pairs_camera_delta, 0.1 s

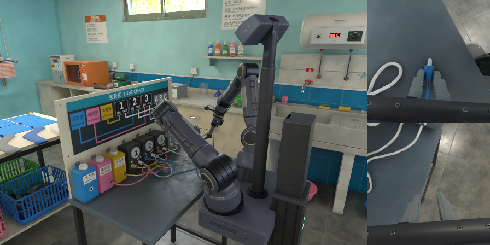R 172 68 1666, -35 87 34, 17 -30 94, 30. L 126 236 1459, 37 82 44, 43 27 -86, 17. Base. Camera 691, -1 -95 -31

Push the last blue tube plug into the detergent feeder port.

R: position x=+0 y=+0 z=+0 | L: position x=-1 y=-31 z=-11 rotation rx=+0.0 ry=-0.2 rz=-0.1 grip=-17 | base forward=+0 left=+0 turn_left=+0.0
